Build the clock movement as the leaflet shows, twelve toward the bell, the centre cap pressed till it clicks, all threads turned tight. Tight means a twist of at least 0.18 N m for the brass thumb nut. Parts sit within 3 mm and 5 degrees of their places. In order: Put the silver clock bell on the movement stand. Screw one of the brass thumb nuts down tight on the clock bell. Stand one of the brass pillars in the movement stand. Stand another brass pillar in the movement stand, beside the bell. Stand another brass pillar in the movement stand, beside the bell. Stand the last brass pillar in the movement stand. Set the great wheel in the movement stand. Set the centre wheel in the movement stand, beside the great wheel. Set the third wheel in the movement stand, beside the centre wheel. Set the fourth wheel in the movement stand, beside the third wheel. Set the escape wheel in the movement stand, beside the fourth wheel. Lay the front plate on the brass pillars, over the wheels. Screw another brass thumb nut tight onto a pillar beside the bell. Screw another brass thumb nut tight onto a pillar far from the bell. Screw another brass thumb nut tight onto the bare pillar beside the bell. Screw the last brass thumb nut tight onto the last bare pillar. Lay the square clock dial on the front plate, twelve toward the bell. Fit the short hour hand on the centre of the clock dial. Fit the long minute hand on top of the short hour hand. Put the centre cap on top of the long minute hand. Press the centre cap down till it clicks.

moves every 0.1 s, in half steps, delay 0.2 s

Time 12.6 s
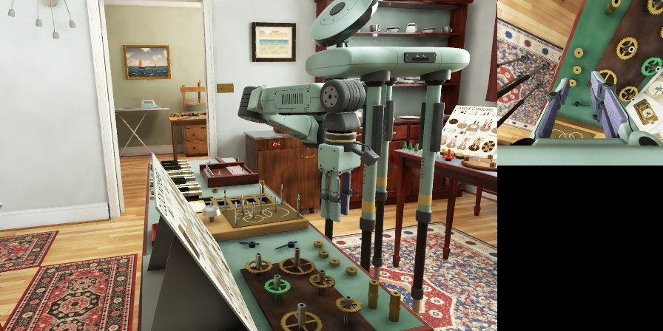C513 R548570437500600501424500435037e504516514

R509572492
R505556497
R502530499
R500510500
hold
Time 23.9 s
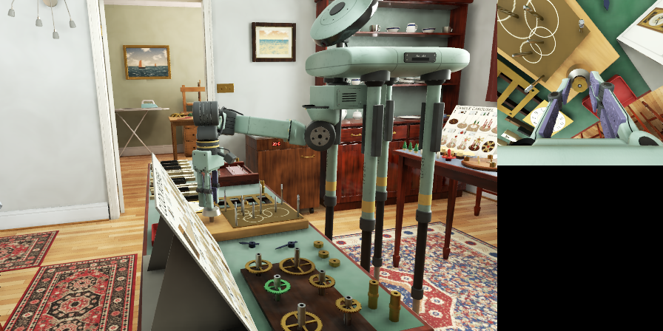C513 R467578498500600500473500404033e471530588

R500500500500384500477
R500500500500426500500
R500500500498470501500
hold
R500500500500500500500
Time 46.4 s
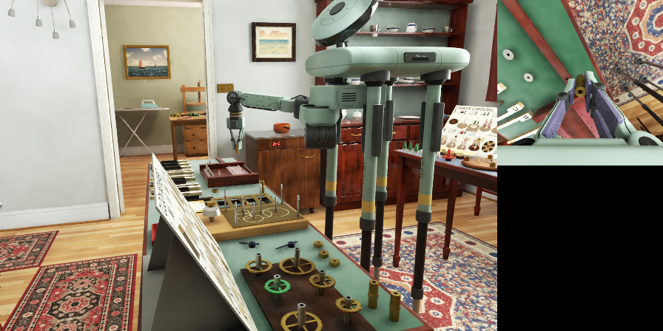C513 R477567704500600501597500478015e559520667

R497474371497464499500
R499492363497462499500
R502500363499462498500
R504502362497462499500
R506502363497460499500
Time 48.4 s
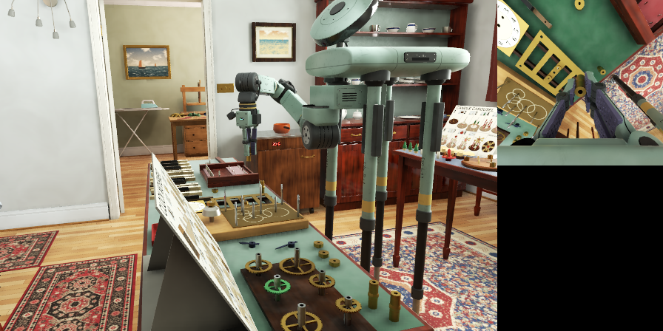C513 R496557570500600501544499590015e522506653

R555500374497462499500e363506384
R558500374497462499500e373504366
R562500374497462499500e399488355
R566500376497462499500e411498341
R566502381499462498500e418522328
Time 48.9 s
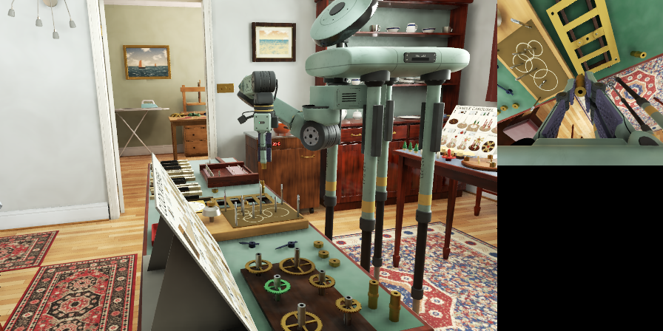C513 R510557538499600501510499599015e490505621

R568506380498462497500e436524324
R562514390497466499500e466512346
R556522406497470499500e477528360
R539532437497480499500e483538403
R521538464497490499500e490532448
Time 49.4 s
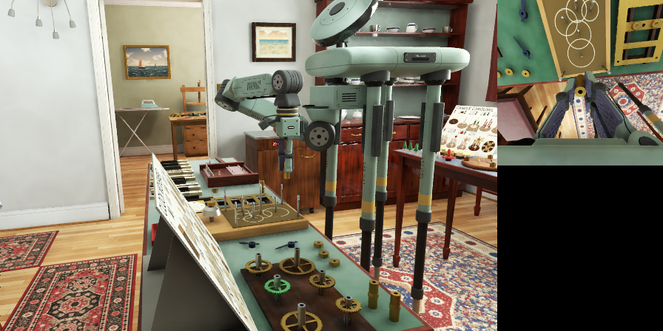C513 R527559509499600501478499598015e476509580

R507526489497496499500e496514486
hold
hold
hold
R499506498
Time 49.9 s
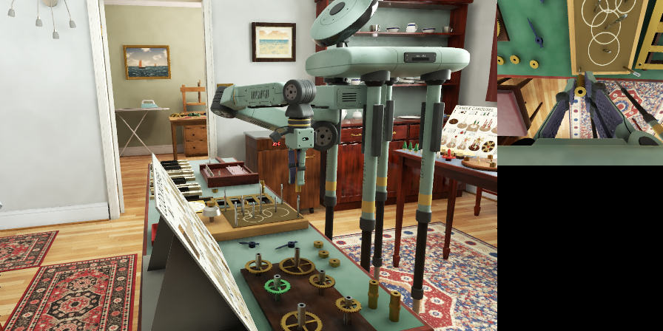C513 R531565503500600500471500596015e475513573

R499514498
R500516500
R500514500
R500508500
hold
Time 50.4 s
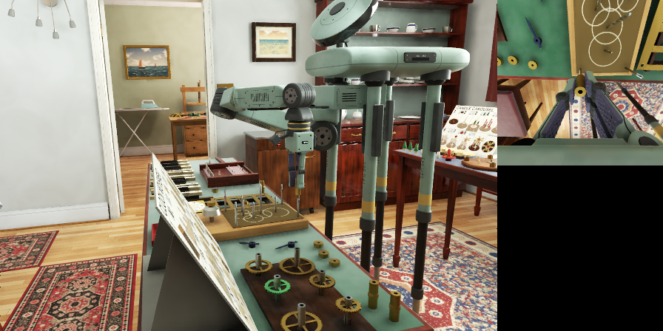C513 R531568502500600500471500596015e475514573

hold
hold
R500510500500498500500
R500520500500492500500
R500520500500476500500
R500512500500462500500
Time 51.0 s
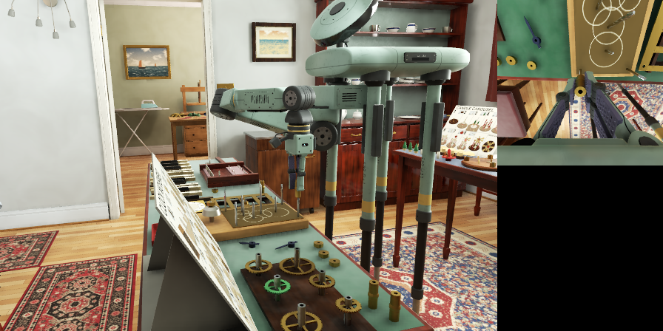C513 R531570502500600500469500595015e474515573

R500508500500456500500
R500510500500454500500e492530491
R500512500500452500500e492532491
R498512501500454500500e495530491
R500516500500464500500
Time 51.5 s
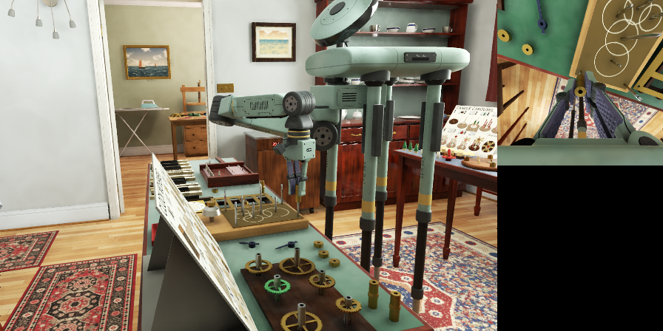C513 R531573502500600500436500577015e472522571

R500524500500476500500
R500538500500486500500
R500546500
R499540498
R499526498500502500511
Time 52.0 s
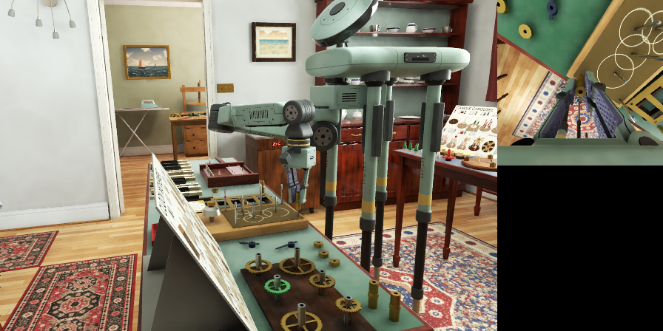C513 R531581503500600500421500562015e471528570

R500512500
hold
hold
R500496500
R500478500
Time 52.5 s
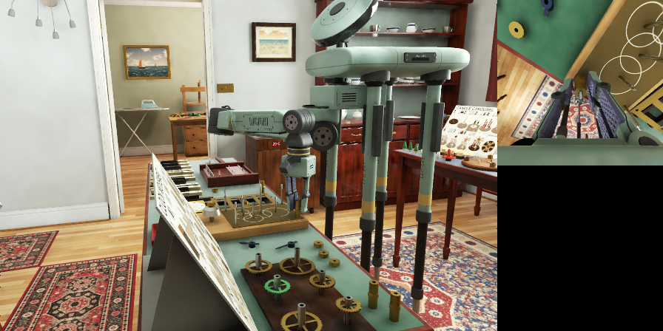C513 R531585502500600500422500562026e471529570

R500452500
R500422500
R500404500e509458499
R500412500e510464497
R500438500
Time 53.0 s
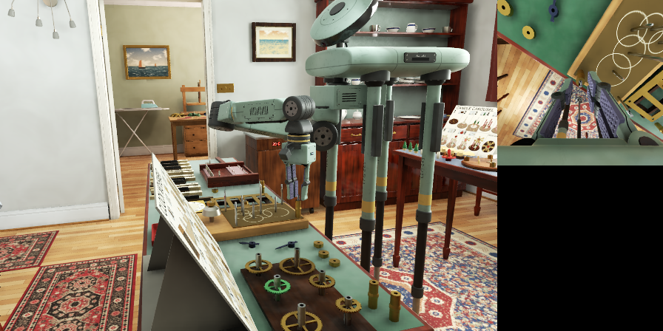C513 R531570503500600500422500562026e472522570

R499470498
hold
R500500500
hold
hold
B499503500
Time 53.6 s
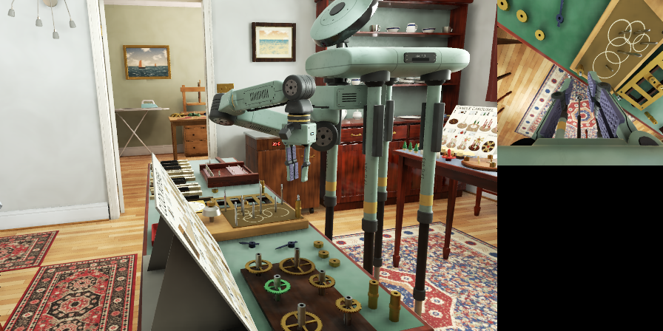C513 R531562502500600500422500562026e473519570

B498508500
B497514500
B495520500
B494525500
B493530500
B493534500
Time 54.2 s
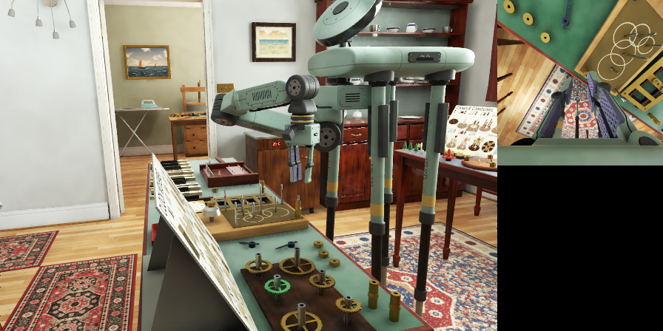C513 R534562497500600500422500562026e477519563

B492537500
B491540500
B490542500
B490543500
B490544499
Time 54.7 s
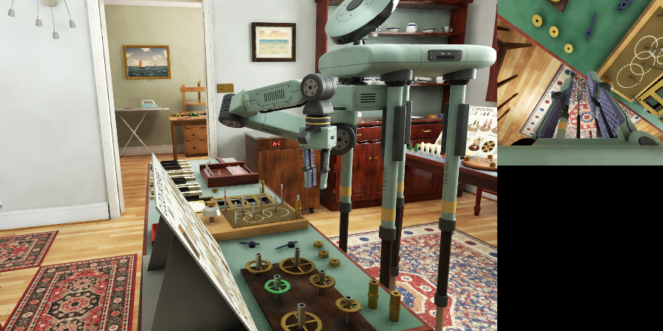C513 R543562479500600500422500562026e487519545

B490544499
B490542500
B491540500
B492538500
B493534500
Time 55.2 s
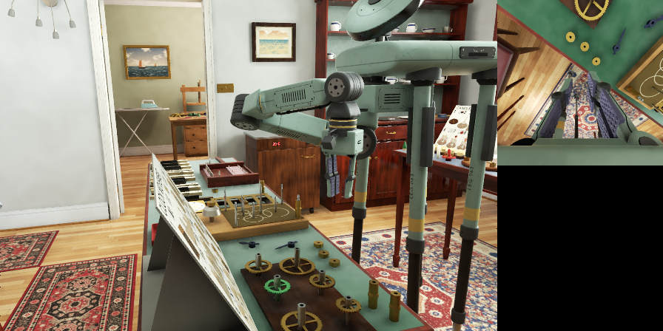C513 R554562459500600500422500562026e498519525

B493531500
B494526500
B495520500
B496514500
B498509500
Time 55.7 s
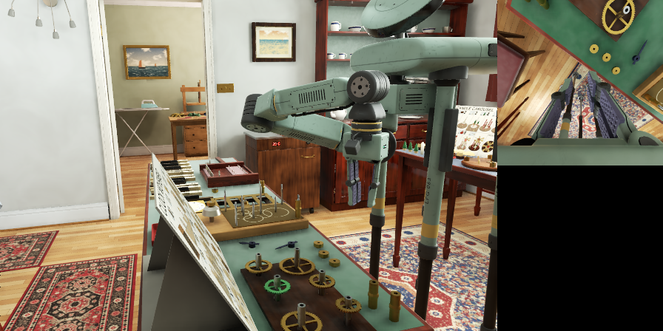C513 R561562444500600500422500562026e505519511

hold
hold
hold
hold
hold
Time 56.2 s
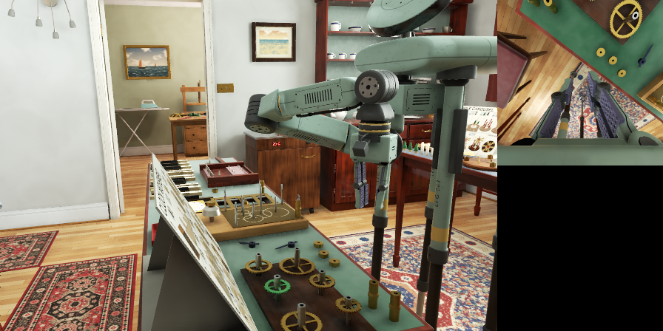C513 R563562442500600500422500562026e506519509

R499500479500490500504
R497500455500476500500
R495502421500460500500e513494436
R494504396500448500500e521486422
R493502380498438501500e528494406
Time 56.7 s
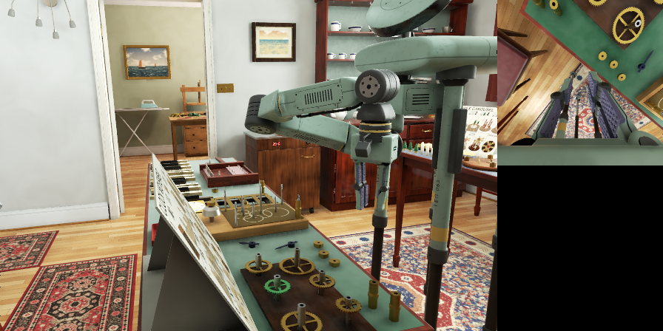C513 R562562435500600500415500553030e507519502

R492506374498434501500
R493516376498438501500
R495528386498442501500
R496544412498454501500
R495556438497466499500
